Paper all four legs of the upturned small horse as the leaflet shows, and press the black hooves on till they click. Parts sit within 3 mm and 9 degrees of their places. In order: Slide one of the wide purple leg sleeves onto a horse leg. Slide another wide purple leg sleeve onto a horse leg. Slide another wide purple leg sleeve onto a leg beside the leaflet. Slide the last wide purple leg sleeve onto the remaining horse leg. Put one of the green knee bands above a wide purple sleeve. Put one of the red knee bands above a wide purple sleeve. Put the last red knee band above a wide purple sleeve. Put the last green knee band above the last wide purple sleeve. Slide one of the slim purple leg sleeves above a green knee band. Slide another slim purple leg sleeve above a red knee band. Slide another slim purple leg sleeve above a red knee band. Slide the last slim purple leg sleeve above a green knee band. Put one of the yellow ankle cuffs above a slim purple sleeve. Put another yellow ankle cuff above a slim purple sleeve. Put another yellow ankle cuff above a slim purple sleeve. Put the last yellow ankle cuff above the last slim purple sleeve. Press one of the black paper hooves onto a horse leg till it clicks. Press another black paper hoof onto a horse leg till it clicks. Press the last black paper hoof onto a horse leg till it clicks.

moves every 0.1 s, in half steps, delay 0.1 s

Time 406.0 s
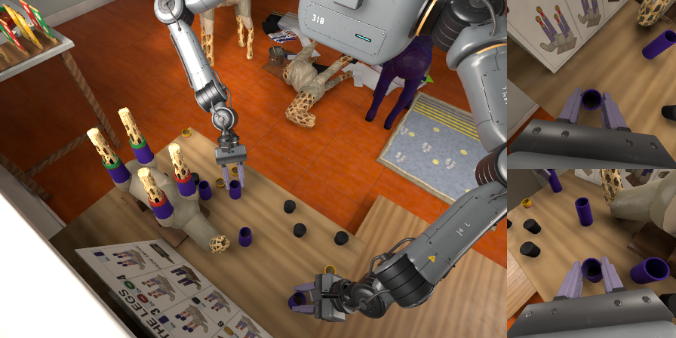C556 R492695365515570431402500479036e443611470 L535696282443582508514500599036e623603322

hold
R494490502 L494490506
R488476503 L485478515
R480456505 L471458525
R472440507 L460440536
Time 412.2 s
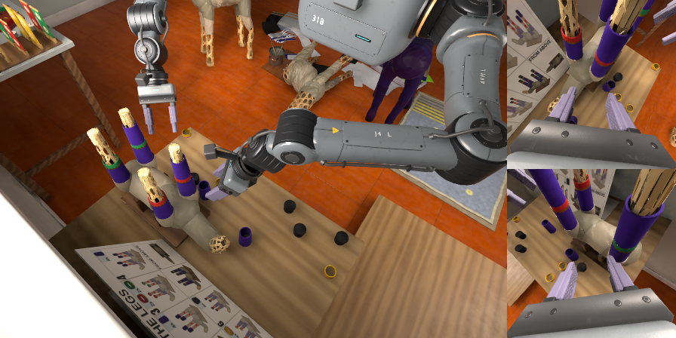C556 R445661383511576435401500484056e438584501 L484658338444582511519500598056e595590322

R562562453508496502500 L545568470500496500500
R559558449510494501500 L542568468500496502500
R557558445510494501500 L540570468500496502500
R553560445508496502500 L539570470500496500500
R548558452506498502500 L533568474500496500500
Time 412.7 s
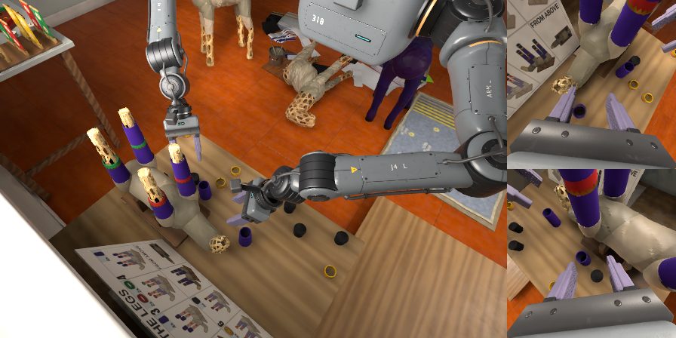C556 R460676370512580442402500480056e436593479 L494675330443582509515500599056e606599322

R542552460504498500500 L527562479
R529538473502498500500 L519544485500498500500
R517526485 L512526491
R508512494 L504512496
hold
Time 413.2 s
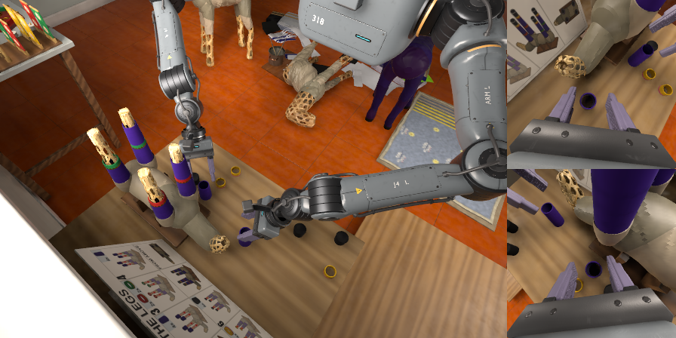C556 R467686364513582444402501478056e438599469 L499686327443582508514500599056e609603323

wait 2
L500500500
R500502500 L500502500
R500516500502500502500 L500516500
R500530500e503506488 L500530498
R500538500 L500538498500498500500
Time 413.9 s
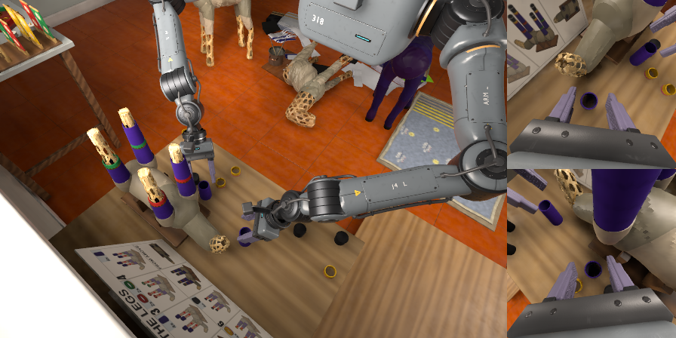C556 R467689364512582445402500478056e439600468 L499689326443582508514500599056e608605323

R498538500 L500540500
R500530502 L500530502
R500516500 L500518500
R500506498
hold
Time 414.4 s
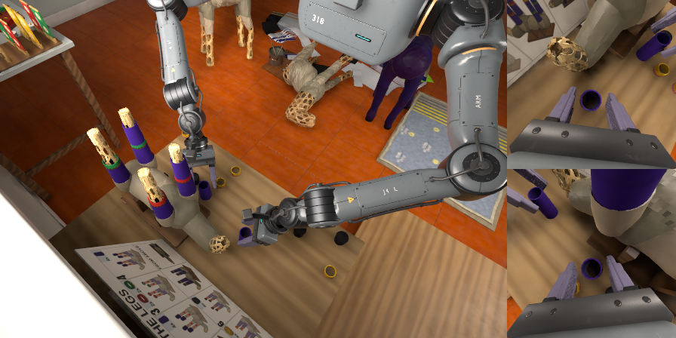C556 R467696363512582444402500478056e440603466 L499696326443582507513500599056e607608325

hold
R500500500500500500478 L502500500500500500478
hold
L500500500
hold
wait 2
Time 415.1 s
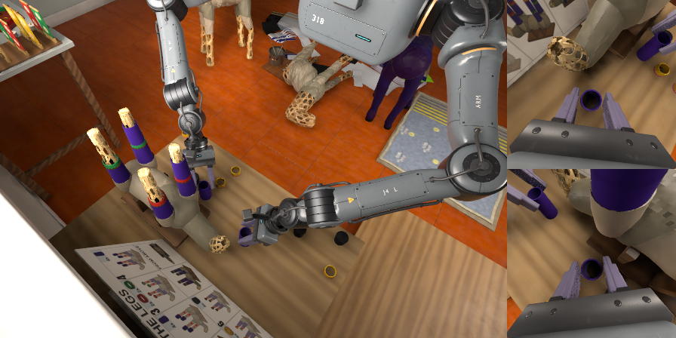C556 R467696363512582444402500478037e440603466 L499696326443582507513500599037e607608325

hold
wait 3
R496486500 L498486502
R490468503 L492468506
R480440501 L485440511
R476418501500498500500 L477418515
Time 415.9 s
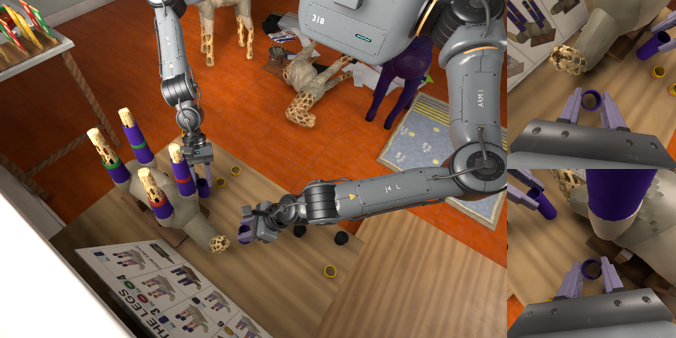C556 R465689364512582444402500478036e438599468 L498689328443582507513500599036e607605323

R472402499500496500500 L471402512500502500500
R472396495500494500500 L468400508
R472394493500492500500 L466398506500504500500
R470396494500492500500e492446506 L464398502e468442494
R468396494500492500500 L462398502502504498500
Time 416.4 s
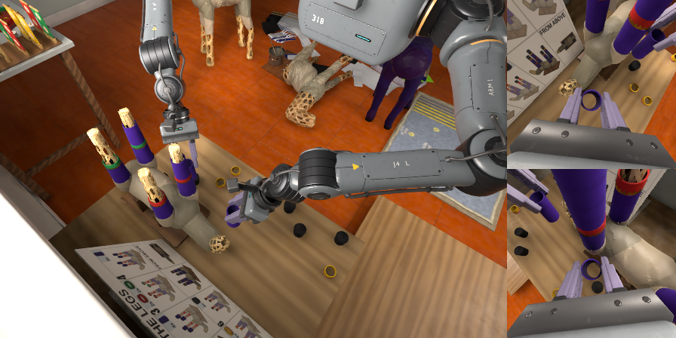C556 R456658363515582445404499472036e435586473 L488658329443582509515500599036e602592321

R464398494502492500500 L460398502
R460400494502490500500 L460398500500504500500
R456402494500490500500 L460400500
R452404496500490498500 L456402502500504500500
R446406497500490498500 L450404505
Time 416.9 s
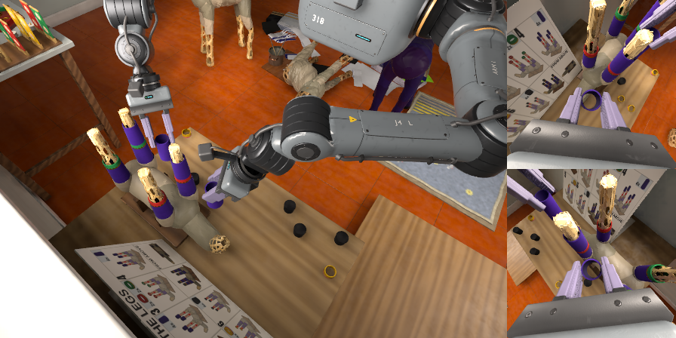C556 R444630361521582447407500464036e435574473 L476631330444582511519500598036e591577322

R440408495500490500500 L444406505500504500500
R434414493500490500500 L438410505
R425424492500492500500e510450463 L428420506500502498500
R419436490500494502500 L420434506
R415452488500494502500 L414456506498502500500
